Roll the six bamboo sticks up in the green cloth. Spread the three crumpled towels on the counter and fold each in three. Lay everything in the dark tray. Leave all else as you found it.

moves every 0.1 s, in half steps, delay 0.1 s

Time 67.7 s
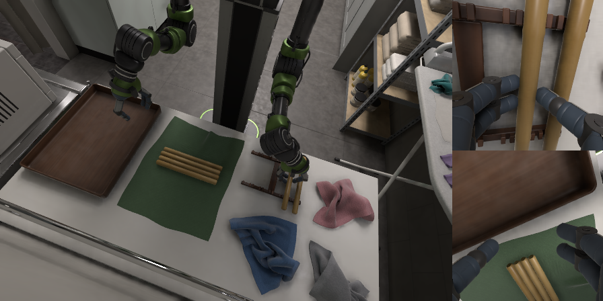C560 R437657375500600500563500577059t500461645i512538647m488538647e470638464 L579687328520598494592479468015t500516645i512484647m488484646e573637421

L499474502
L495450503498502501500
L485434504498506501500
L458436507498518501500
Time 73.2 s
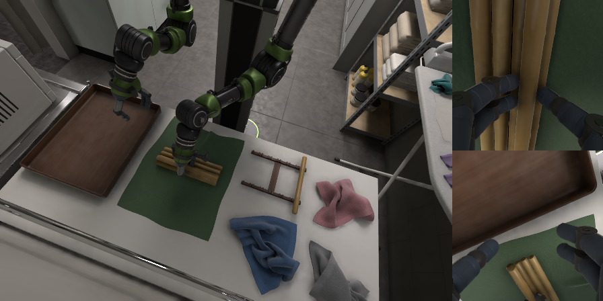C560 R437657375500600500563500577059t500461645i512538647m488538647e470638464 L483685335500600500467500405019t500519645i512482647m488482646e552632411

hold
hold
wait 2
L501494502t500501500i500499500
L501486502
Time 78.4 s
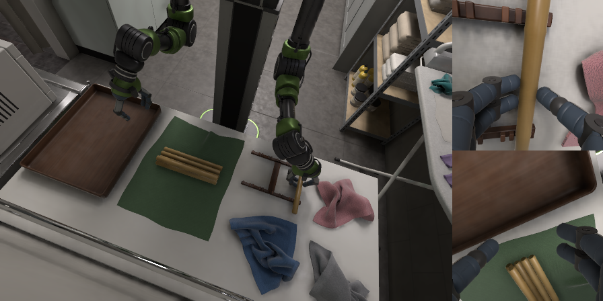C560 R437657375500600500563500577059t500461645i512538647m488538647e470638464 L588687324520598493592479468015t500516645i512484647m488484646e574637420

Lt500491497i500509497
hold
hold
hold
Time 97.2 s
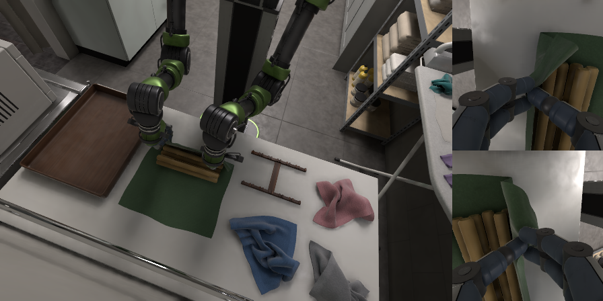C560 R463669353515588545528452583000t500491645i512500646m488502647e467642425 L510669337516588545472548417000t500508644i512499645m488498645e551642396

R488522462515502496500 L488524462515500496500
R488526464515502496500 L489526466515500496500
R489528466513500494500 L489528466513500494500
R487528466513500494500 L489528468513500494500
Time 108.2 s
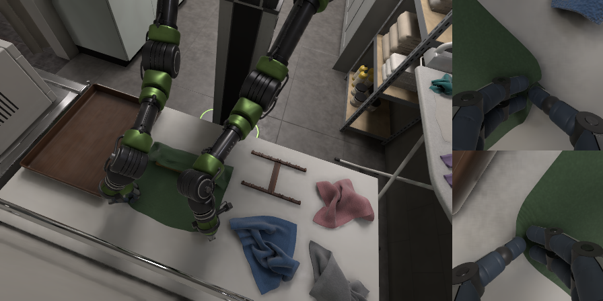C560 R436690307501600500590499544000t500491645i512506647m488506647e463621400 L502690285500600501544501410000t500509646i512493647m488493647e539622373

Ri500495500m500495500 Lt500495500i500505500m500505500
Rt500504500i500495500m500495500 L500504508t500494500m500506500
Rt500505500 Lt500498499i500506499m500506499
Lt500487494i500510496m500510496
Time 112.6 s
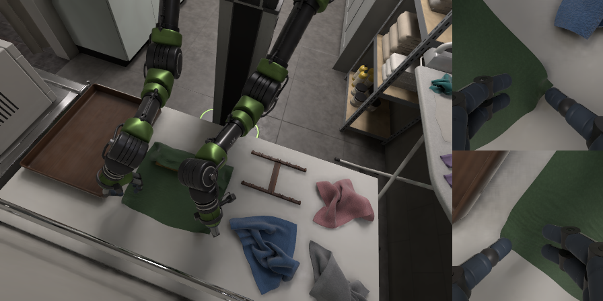C560 R437681310501600501590498544043t500469645i512529647m488529647e463626404 L503681288500600501544501410046t500533645i512469647m488469647e541626377

R503508497 L496508499
R503508497t500501500m500500499 L496508499t500499500i500500499
R503506495t500501500 L496506499t500499500m500501500
R501508498 L496508499
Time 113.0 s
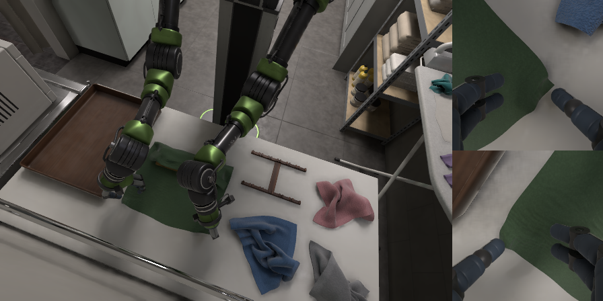C560 R437683309501600500590499544046t500468645i512531647m488531647e463625403 L503683288500600501544501410048t500533645i512468647m488468647e541626377

R501508498 L496508499t500499500i500501500
R501508498 L496508499
R503506497 L496506499
R503504497500502500500 L498506499
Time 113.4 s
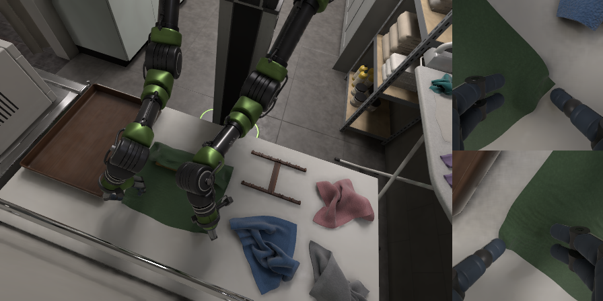C560 R437685308501600500590498544046t500468645i512531647m488531646e463624402 L502685287500600501544501410046t500532645i512469646m488469647e540624376

R502504499
L501502502
hold
hold
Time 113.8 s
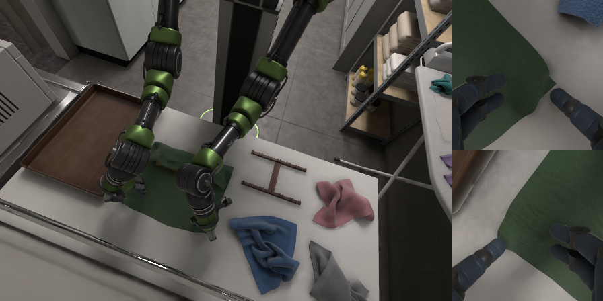C560 R437686308501600501590498543046t500468645i512531647m488531646e463624401 L501686287500600501544501410046t500532645i512469647m488469647e540624376

R502500501 L501500502501500502500
R502502501 L501502504
R505506503500498500500 L499508504
R507512502 L500512506
R509516504 L498514507
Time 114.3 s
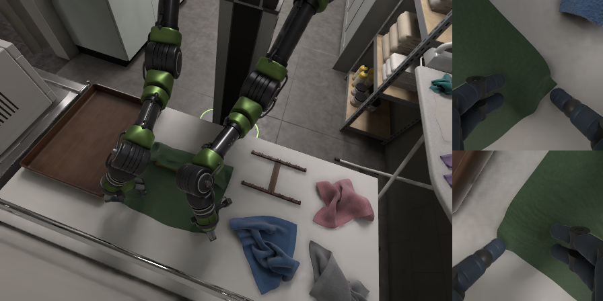C560 R438687308502600501590498544046t500468645i512531647m488531646e464624401 L501687287499600502544502410046t500532645i512469647m488469647e540624376

R509516502 L498514507
R507512502 L500514506
R507510502 L500512506
R505508503
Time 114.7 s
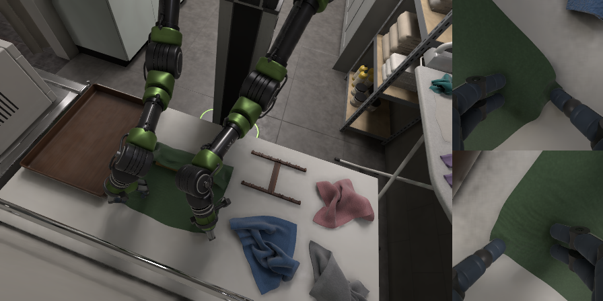C560 R439690308502600501590498544046t500468645i512531647m488531646e464623401 L501690288499600502544502410046t500532645i512469647m488469647e540624376

L499504504
L501502504
R501502504
hold
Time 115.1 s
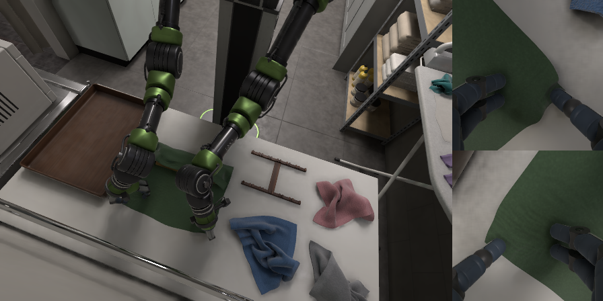C560 R440690308501600500590499544046t500468645i512531647m488531646e464623401 L501690288499600501544502410046t500532645i512469647m488469647e540624376

hold
R503502505t500504501i500494500m500496501 L500502506t500495500i500505500m500505500
R505502505 L498502509
R508502506t500505500m500496500 L499502511i500505500m500505500
R508502508t500506500i500494500m500495500 L499502511t500496500i500505500m500505500
R508502508t500506500i500494500m500494500 L498502509t500496500i500505500m500505500
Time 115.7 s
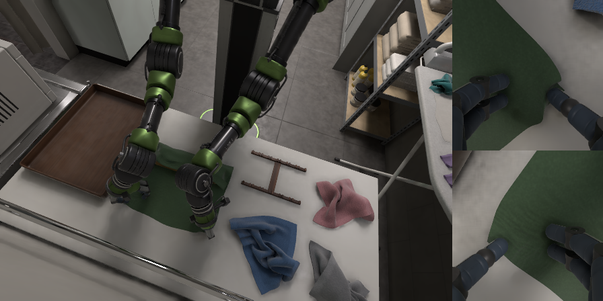C560 R441690308501600500590499544037t500472646i512526647m488527647e465624401 L500690289499600501544502410038t500529645i512474646m488473647e540625377

R508502506t500505500i500494500 L497502511t500496500i500505500m500505500
R508502506t500505500i500494500m500495500 L497502511t500496500i500505500m500505500
R508502506t500505500i500494500m500495500 L497502511t500496500i500505500m500505500
R508502508t500505500i500494500m500495500 L499502511t500496500i500505500m500505500
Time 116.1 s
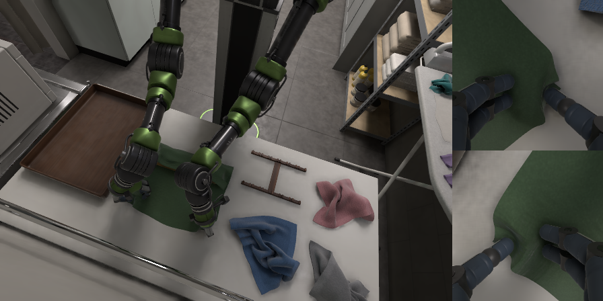C560 R442690308501600500590499544025t500478645i512519647m488521647e465625402 L500690290499600501544502410029t500525645i512479646m488479647e540626378

R508502508t500505500i500494500m500495500 L499502511t500496500i500505500m500505500
R508502508t500505500i500494500m500495500 L498500509t500496500i500505500m500505500
R508502506t500505500i500494500m500494500 L496500509t500496500i500505500m500505500
R508502506t500504500i500494500m500494500 L496500509t500496500i500505500m500505500
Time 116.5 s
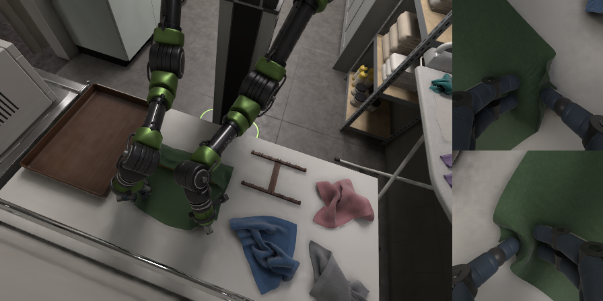C560 R443690309501600500590499544013t500484645i512513647m488516647e466625403 L499690291499600501544502410019t500521645i512485647m488484647e540626378

R508502506t500504501i500494500m500494500 L499500511t500496500i500505500m500505500
R506502509t500504501i500494500m500494500 L498500509t500496500i500505500m500505500
R506502509t500505500i500494499m500494499 L498500509t500496500i500505500m500505500
R508502508t500505500i500494500m500494500 L498500509t500496500i500505500m500505500
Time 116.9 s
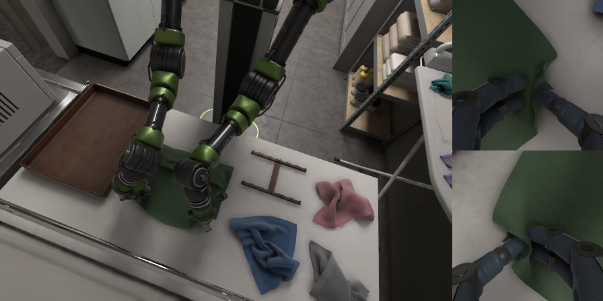C560 R444690310501600500590499544001t500489646i512507647m488509647e467626404 L498690292499600502544502410009t500516645i512490647m488489647e540627379

R508502506t500505500i500494500m500494500 L498500509t500496500i500505500m500505500
Rt500505500m500495500 Lt500496500i500505500m500505500
Rt500502499i500497499m500498499 Lt500496500i500505500m500505500
Rt500513494i500489495m500490496 Lt500496500i500505500m500505500
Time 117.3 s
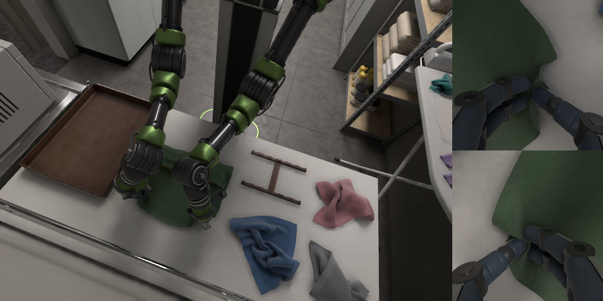C560 R445690310501600500590499544000t500491647i512503648m488506648e467627404 L498690294499600502544502410000t500512646i512496647m488495647e540628380

Rt500522488i500481490m500483491 L501502502t500495500m500505500
Rt500529483i500476487m500477488 L501502502t500499499i500502499m500502499
Rt500528483 Lt500488495i500510496m500510496
Ri500477487m500479488 Lt500479489i500517491m500517491
Lt500472484i500522488m500522488
hold
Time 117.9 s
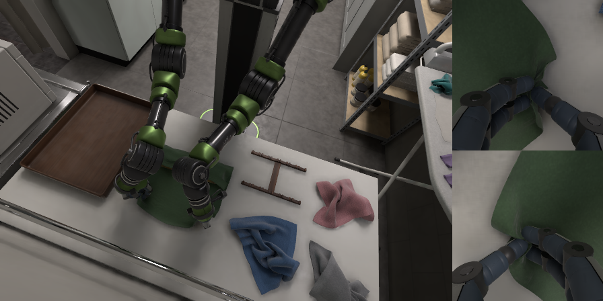C560 R445690310501600500590498544000t500492646i512502647m488504647e467627404 L498690294499600502544502410000t500511646i512500646m488497647e540628380

hold
Lt500476487
Lt500480489i500517490
hold
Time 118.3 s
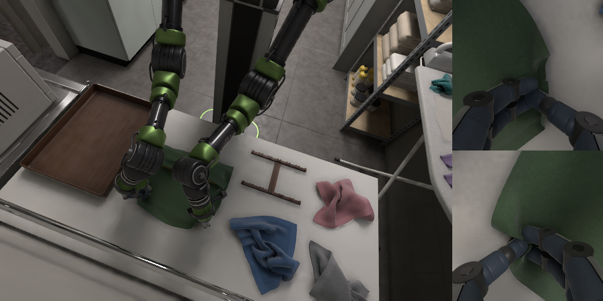C560 R445690310501600501590498544000t500492646i512502647m488504647e467627404 L498690294499600502544502410000t500506643i512501645m488500646e540628380

R499500504 L501498502
R499496504 L502496501
R499490504 L502490501
R499484502 L502484501
R499476502 L502476501
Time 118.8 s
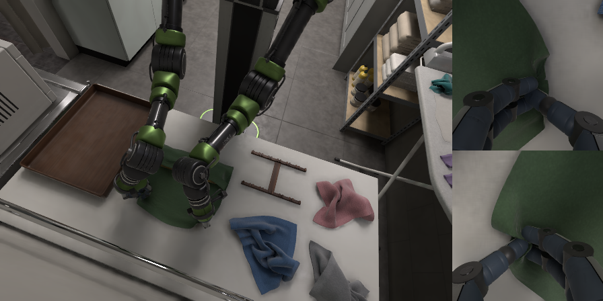C560 R445689310502600501590498544000t500493646i512502647m488504647e467627404 L498689293499600502544502410000t500503642i512502645m488501645e540628380

R497474505 L504472501
R498472507 L505470503
R498472509 L507472502
R498472509 L508474506
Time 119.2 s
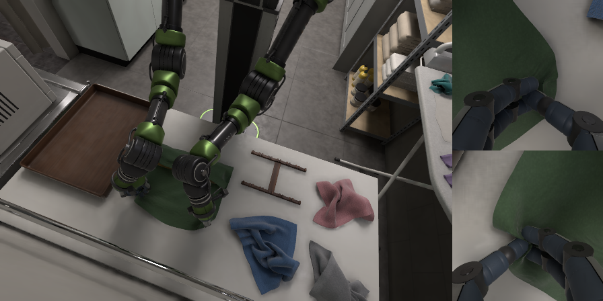C560 R445684311501600501590498544000t500493646i512502647m488504647e467628405 L499684293499600502544502410000t500503642i512502645m488501645e540628381

R497474511 L508474506t500483490i500513491m500514491
R497476511 L508476508
R498480509 L508480508
R500486508502500499500 L506486507t500489494i500508495m500509494
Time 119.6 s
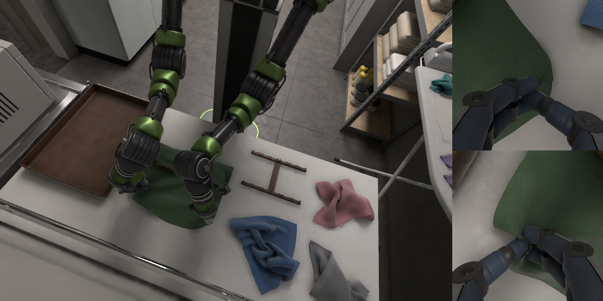C560 R444680313502600501590498544000t500493646i512502647m488504647e467629407 L500680295499600502544502410000t500503642i512501645m488501645e541630382

R500490506 L505492505t500495498i500503498m500504497
Lt500502500i500499500m500499499
Lt500505502i500497501m500497501
L501498502i500497501
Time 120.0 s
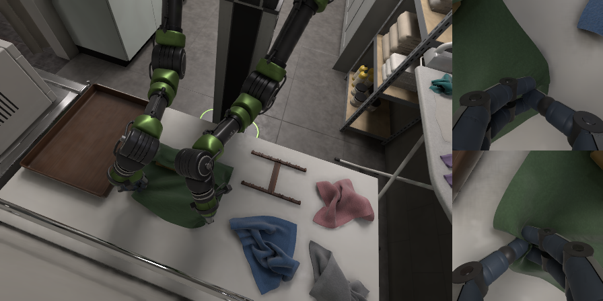C560 R444679313502600501590498544000t500493646i512502647m488504647e466629406 L501680295499600502544502410000t500505642i512499645m488498646e542630382

Lt500504501
hold
Lt500503501i500498501m500499500
Lt500508501i500492501m500492500
L502500499t500515502i500482501m500482501
L501504496t500518502i500478501m500478501
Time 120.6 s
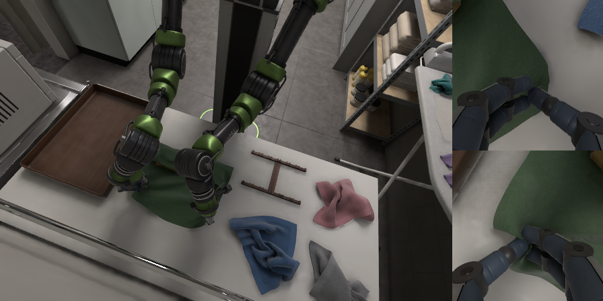C560 R444679313502600501590498544000t500493646i512502647m488504647e466629406 L501680295499600502544502410006t500514644i512491647m488491646e541630382

L502506493t500514501i500482500
L502508491m500490500
L502508491t500503500
L502510491i500499500
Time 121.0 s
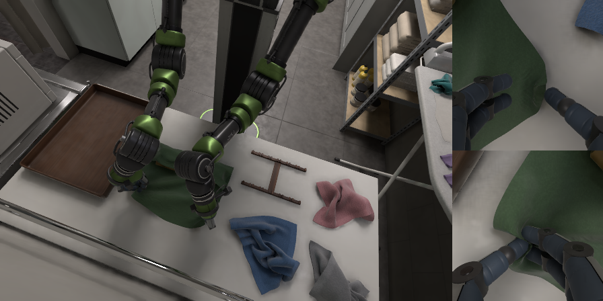C560 R444679313502600501590498544000t500493646i512502647m488504647e466629406 L501681293499600502544502410036t500528645i512474647m488475647e541629380

L502510491t500499500
L502510491
L501508489
L502508491
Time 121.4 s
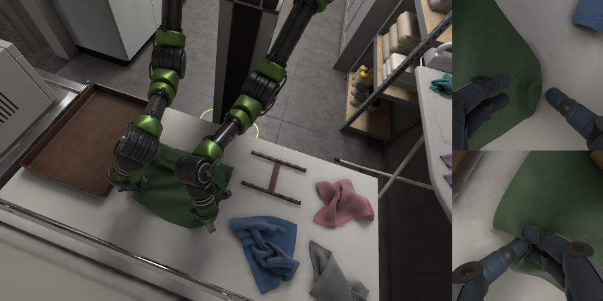C560 R444679313502600501590498544000t500493646i512502647m488504647e466629406 L501683291499600502544502410036t500527645i512474647m488474647e541627379

L500506494
L501506496
L501502498498500501500
hold
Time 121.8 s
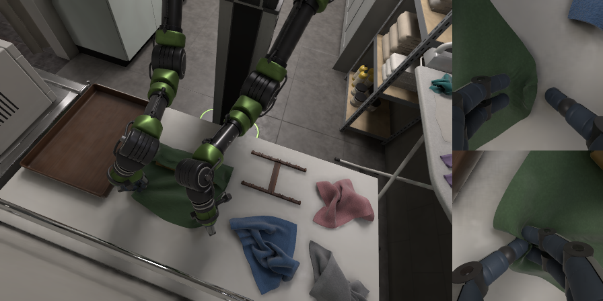C560 R444679313502600501590498544000t500493646i512502647m488504647e466629406 L501685289499600502544502410036t500527645i512474647m488474647e540626378

hold
hold
L501500502
L499502502
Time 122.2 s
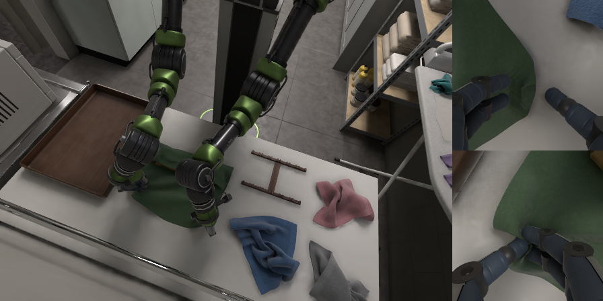C560 R444679313502600501590498544000t500493646i512502647m488504647e466629406 L501685289499600501544502410036t500527645i512474647m488474647e541627378

L499506504
L499510504
L499514504
L499516504
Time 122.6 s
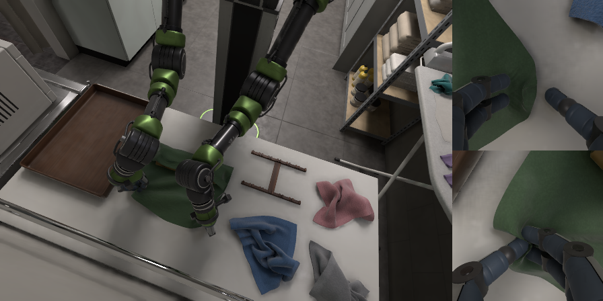C560 R444679313502600501590498544000t500493646i512502647m488504647e466629406 L501687290499600501544502410036t500527645i512474647m488474647e540627378

L497516505500500500500
L499514504
L499510504
L499508504
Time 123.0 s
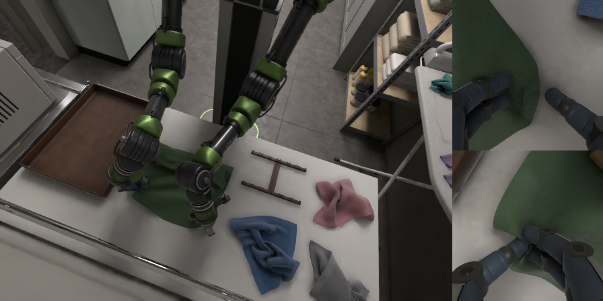C560 R444679313502600501590498544000t500493646i512502647m488504647e466629406 L500689290499600501544502410036t500527645i512474647m488474647e540626378

L499506504
hold
L501502502
hold
hold
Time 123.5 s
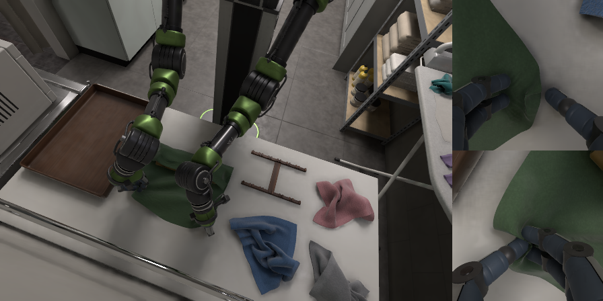C560 R444679313502600501590498544000t500493646i512502647m488504647e466629406 L500690290499600501544502410036t500527645i512474647m488474647e540626378

L501502504t500496500i500505499m500505499
L500502506t500495500i500506500m500506500
L498502507
L498502509t500495500i500505500m500505500
L498502509t500495500i500505500m500505500
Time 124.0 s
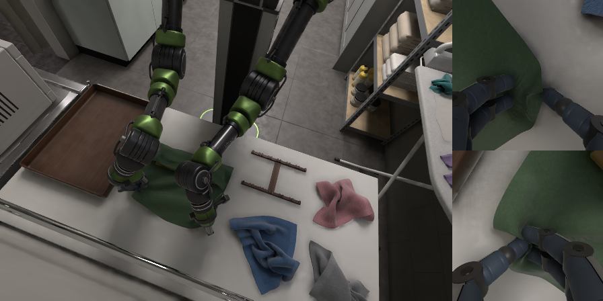C560 R444679313502600501590498544000t500493646i512502647m488504647e466629406 L500690291499600501544501410024t500522645i512480647m488480647e540627378

L498502509i500505500m500505500
L498502509t500495500i500505500m500505500
L500502508t500496500i500505500m500505500
L500502508t500496500i500505500m500505500
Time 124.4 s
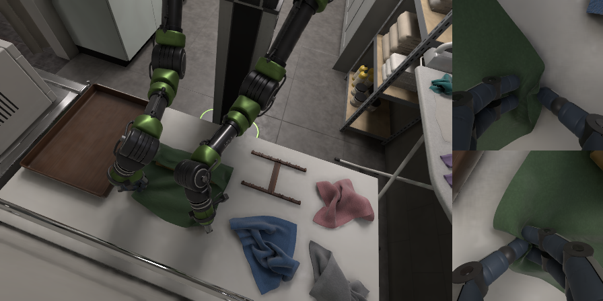C560 R444679313502600501590498544000t500493646i512502647m488504647e466629406 L499690291499600501544501410015t500517645i512485647m488485647e540627379

L500502508t500496500i500505500m500505500
L500502508t500496500i500505500m500505500
L500502508t500496500i500505500m500505500
L500502508t500496500i500505500m500505500
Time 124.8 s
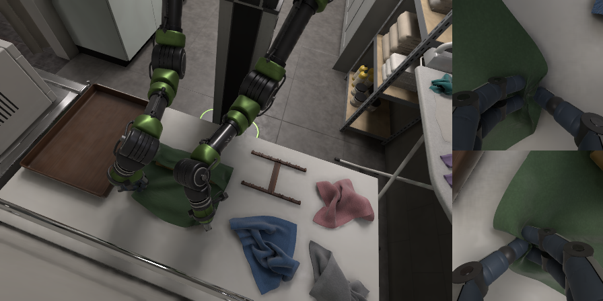C560 R444679313502600501590498544000t500493646i512502647m488504647e466629406 L499690292499600501544502410005t500513645i512490647m488491647e540628380

L500502508t500496500i500505500m500505500
Lt500495500i500505500m500505500
Lt500495500i500505500m500506500
Lt500499500i500506500m500506500
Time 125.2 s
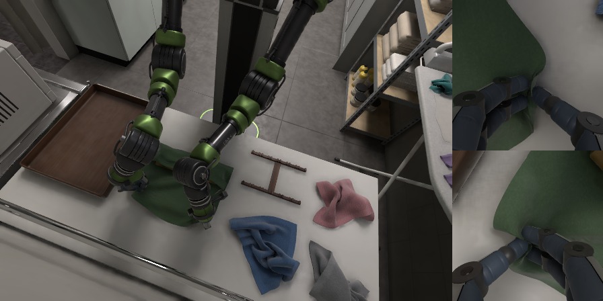C560 R444679313502600501590498544000t500493646i512502647m488504647e466629406 L498690293499600501544501410001t500511646i512493648m488494648e540628380

Lt500499499i500507499m500506499
Lt500487494i500510495m500510495
Lt500477488i500516491m500517491
Lt500469483i500521487m500522487
hold
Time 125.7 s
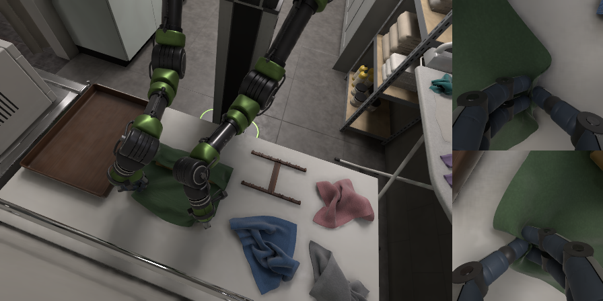C560 R444679313502600501590498544000t500493646i512502647m488504647e466629406 L498690293499600501544501410000t500510646i512495647m488496647e540628380

Lt500472484i500522488
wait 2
L503502503
L503498503
L503490503
L504482501
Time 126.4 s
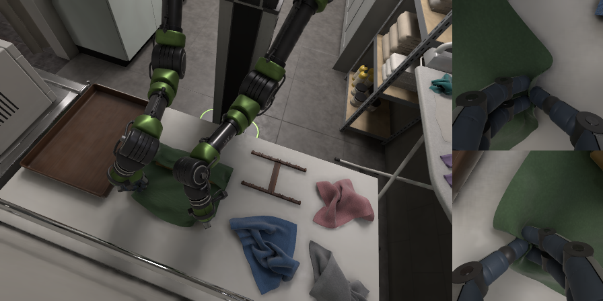C560 R444679313502600501590498544000t500493646i512502647m488504647e466629406 L499689293499600501544502410000t500508644i512496646m488497647e540628380

L504472501
L507468502t500475486i500520489
L507466504
L508468506
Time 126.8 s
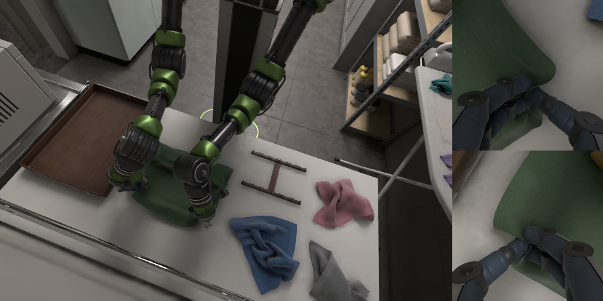C560 R444679313502600501590498544000t500493646i512502647m488504647e466629406 L499684293499600501544502410000t500507645i512496647m488497647e541629381

L508472508
L508476508
L508480508
L505486505
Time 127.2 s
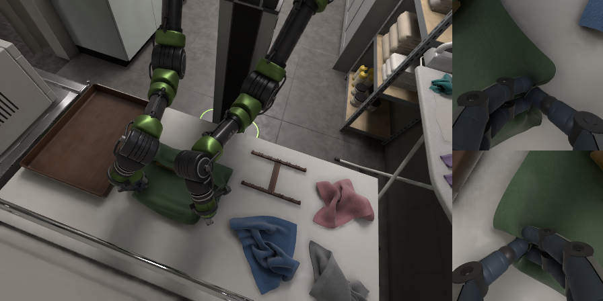C560 R444679313502600501590498544000t500493645i512502647m488504647e466629406 L500680294499600501544502410000t500507645i512496647m488497647e541630382

L503492503
hold
hold
R501496504496500501500 L503494503498500501500
R502492506492498502500 L503490505494502502500
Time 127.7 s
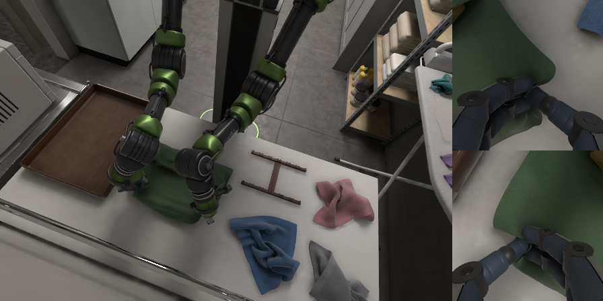C560 R444679313502600501590498544000t500493645i512502647m488504647e466629407 L501679295499600501544502410000t500507645i512496647m488497647e542630382

R505486511487498506500 L505484511486502504500
R506480515481498507500 L504480515481502505500
R508474521475498509500 L505476519475502509500
R508472523472496510500 L506474521472504510500
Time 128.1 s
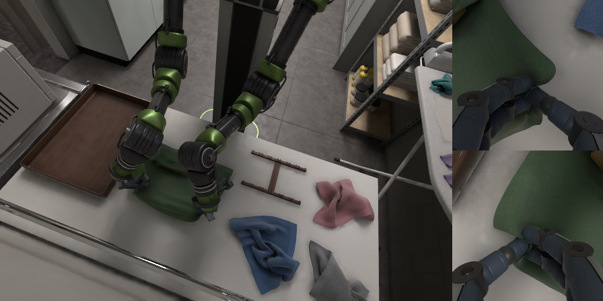C560 R445676315498599488589507545000t500493645i512502647m488504647e468635414 L501676297495599489543492410000t500507645i512496647m488497647e545635388

R509472525470496512500 L506472523470504510500
R510474524470496512500 L507474525470504510500
R511474526470496512500 L509474525469504508500
R511476526470496512500 L509476525467504509500
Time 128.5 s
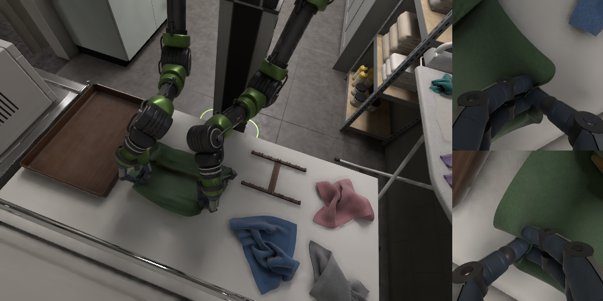C560 R446671319491595470587522545000t500493645i512502648m488504647e470642426 L502671300489595471541478412000t500507644i512496647m488497647e550643398

R510476528468496513500 L509476527467504509500
R510478528468496513500 L510476528467504509500
R510478530468496513500 L510476530469504508500
R510478530470498512500 L511476532469504508500
